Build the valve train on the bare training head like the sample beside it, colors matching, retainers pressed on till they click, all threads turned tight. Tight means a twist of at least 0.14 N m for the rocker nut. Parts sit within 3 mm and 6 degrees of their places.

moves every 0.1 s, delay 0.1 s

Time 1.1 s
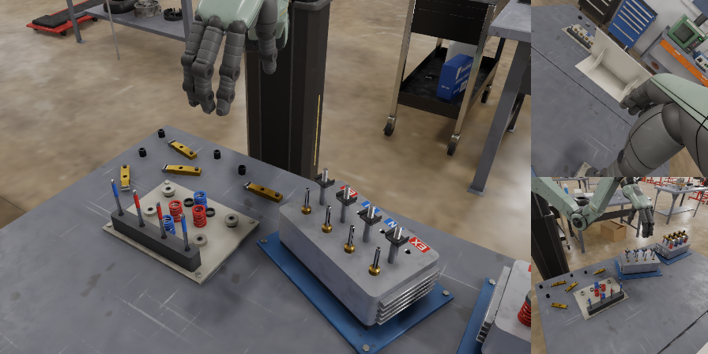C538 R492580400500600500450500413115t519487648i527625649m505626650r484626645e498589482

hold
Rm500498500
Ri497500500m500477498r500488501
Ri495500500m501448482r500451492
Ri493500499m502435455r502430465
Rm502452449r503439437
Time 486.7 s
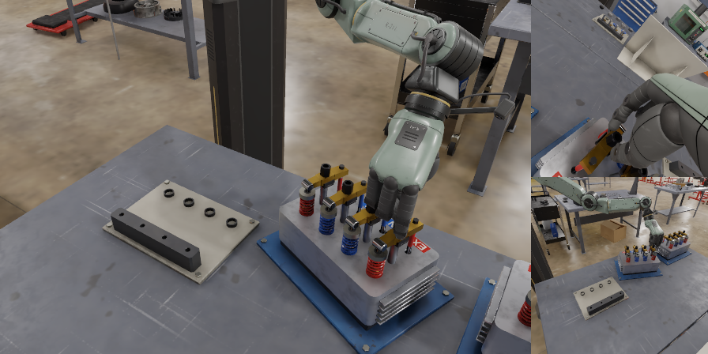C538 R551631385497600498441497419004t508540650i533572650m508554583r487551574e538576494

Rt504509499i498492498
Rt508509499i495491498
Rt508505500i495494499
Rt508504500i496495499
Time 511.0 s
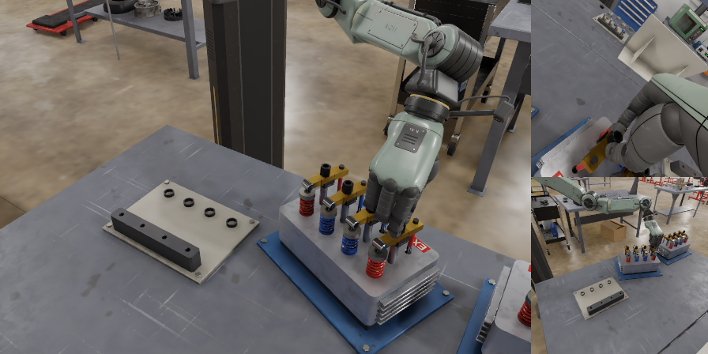C538 R551632385497600498441497419005t519538649i521572650m508552590r487548579e538576494

Rt500502499i500497499
R500502500t501506498i501493498m500500498r500500498
Rt501510497i502488496m500499496r500500496
Rt501511497i502488496
Rt501511497i502488496m500500496r500500496
Rm500500496r500500497
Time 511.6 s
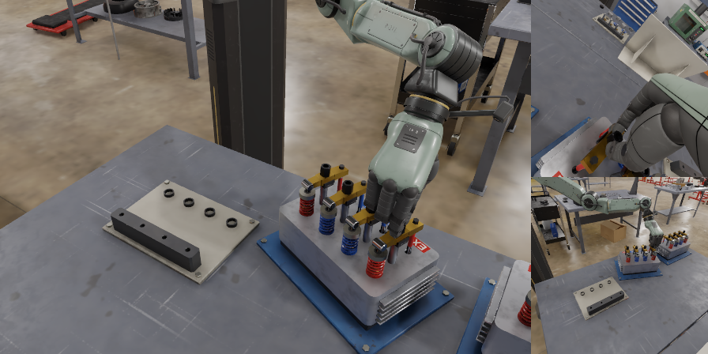C538 R551632385498600498441497419003t520539648i521570650m508552586r487549576e538576494

R500502500m500500496r500500497
Rm500500496r500501497
hold
Rm500500496r500501497
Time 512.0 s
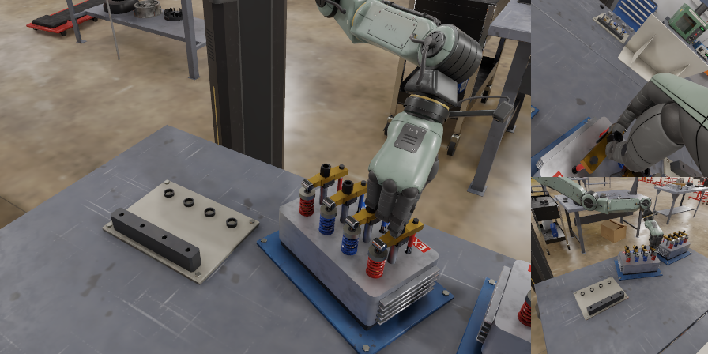C538 R551632385498600498441497419003t520539648i522570650m508552582r487549572e538575494

hold
Rm500501497r500501497
hold
hold
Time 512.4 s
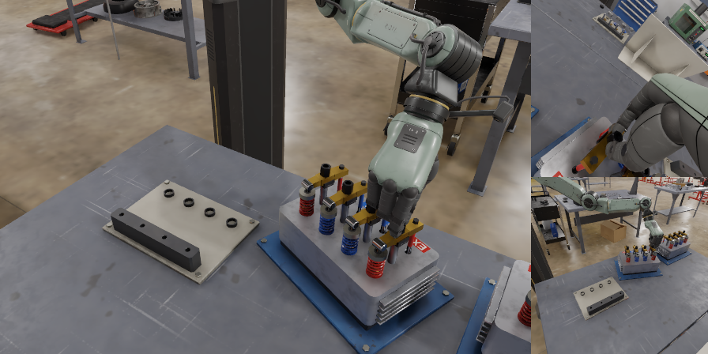C538 R551632385498600498441497419003t520539648i522570650m508552578r487550569e538575494

Rm500501498r500501499
R500503500
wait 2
R500500499t501508498i501492498
Rt500502499i500498499
Rt500499500i500501500
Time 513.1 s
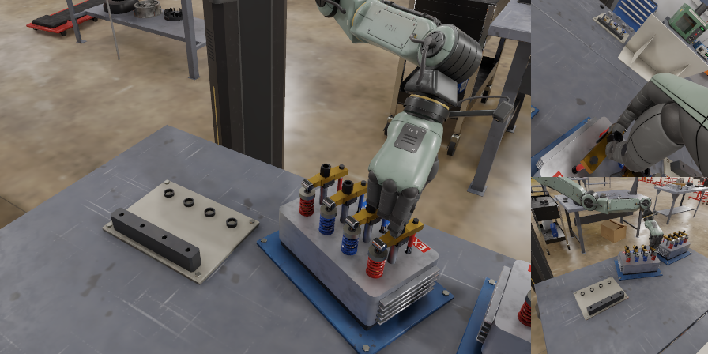C538 R551632385498600498441497419004t520539648i522570650m508554575r487551567e538575494

R500501500
Ri500501500
Rt500499500i500501500
Rt500497500i499503500
hold
Ri500502500
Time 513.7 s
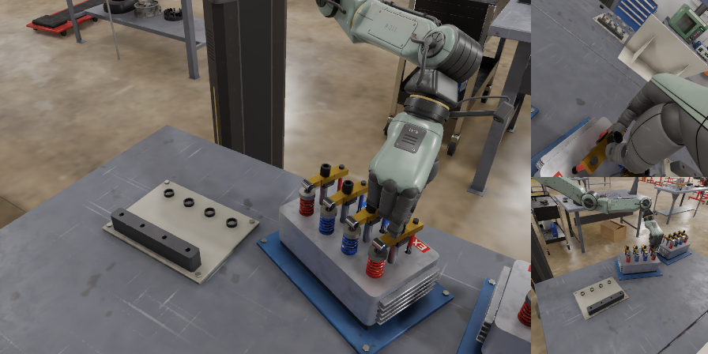C538 R551632384497600498441497419007t519537648i521573650m508554575r487551567e538575494

Rt500497500
hold
hold
Rt501499500
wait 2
R500499500t501499501
hold
Rt500501501i500501500m500500502r500499502
Rt499502500m500499506r500498505
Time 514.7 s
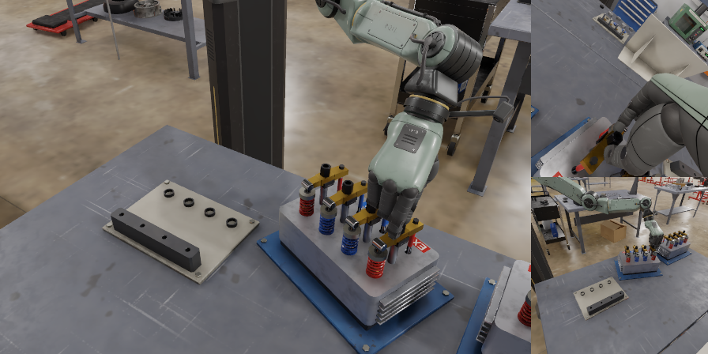C538 R551632384497600498441497419012t520534649i521575650m508554575r487551567e538575494

hold
Rt499502500m500499503
R500500500500496500500t500501500m500500502
R500500500500490500500m500500501
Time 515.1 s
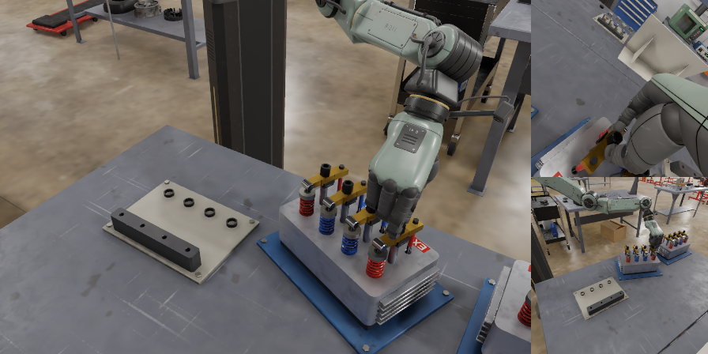C538 R551632384497600498441497419010t519535649i521576650m508553581r487549572e538575494

R500500500500485500500i499501500m500500503r500499503
R500500500501483500500
R500500501501484500500m500499504r500500504
R500500500500484500500m500499504r500500503
